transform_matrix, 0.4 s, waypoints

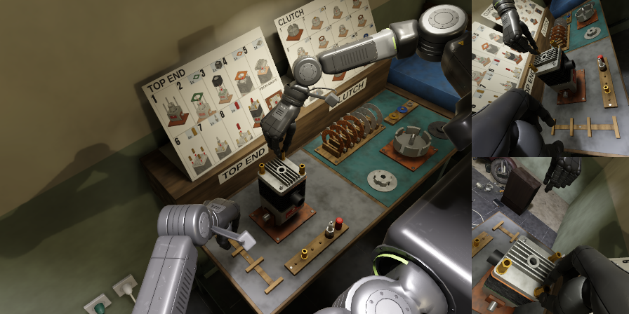R 463 -34 1081, -1 -2 -100, 0 100 -2, 0, tips 15 35 124, 18 58 126, 7 44 64, -10 41 58, -21 41 52. L 339 237 1092, 0 0 -100, -50 87 0, 13, tips 15 -27 124, 15 -67 126, 7 -43 74, -10 -40 66, -21 -39 60. Base. Camera -41 435 1787, 58 -37 -72, -62 -78 -10
right matrix: -1.000 -0.005 -0.007 0.463 -0.005 1.000 -0.015 -0.034 0.007 -0.015 -1.000 1.081; gripper: 0.000; thumb: 0.015 0.035 0.124; index: 0.018 0.058 0.126; middle: 0.007 0.044 0.064; ring: -0.010 0.041 0.058; little: -0.021 0.041 0.052
left matrix: -0.867 -0.498 -0.004 0.339 -0.498 0.867 -0.003 0.237 0.005 0.000 -1.000 1.092; gripper: 0.013; thumb: 0.015 -0.027 0.124; index: 0.015 -0.067 0.126; middle: 0.007 -0.043 0.074; ring: -0.010 -0.040 0.066; little: -0.021 -0.039 0.060
base: 0.000 0.000 0.000

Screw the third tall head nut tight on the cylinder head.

right matrix: -0.823 0.568 -0.002 0.463 0.568 0.823 -0.001 -0.034 0.001 -0.002 -1.000 1.081; thumb: 0.019 0.052 0.118; index: 0.019 0.039 0.119; middle: 0.007 0.045 0.063; ring: -0.011 0.042 0.056; little: -0.022 0.042 0.050
left matrix: -0.867 -0.498 -0.005 0.338 -0.498 0.867 -0.003 0.237 0.006 0.000 -1.000 1.092; thumb: 0.015 -0.028 0.124; index: 0.015 -0.066 0.126; middle: 0.007 -0.043 0.075
